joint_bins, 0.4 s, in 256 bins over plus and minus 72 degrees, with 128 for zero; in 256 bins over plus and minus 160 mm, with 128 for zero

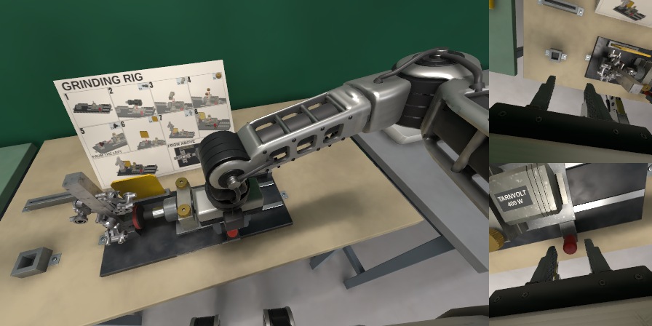R joints 86 14 -103 117 -100 79 95, 289 4 96, 0 0 -100, 17 -98 0, 47. L joints -27 89 51 118 -79 112 40, 305 406 290, 0 0 -100, 18 -98 0, 50. Torso joints 433. Base. Head -5 50. Camera 117 -7 502, 64 -6 -77, -9 -100 0

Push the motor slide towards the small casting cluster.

139 153 138 136 143 136 109 110 128 128 128 128 128 128 128 116 128 128 128 128 128 128
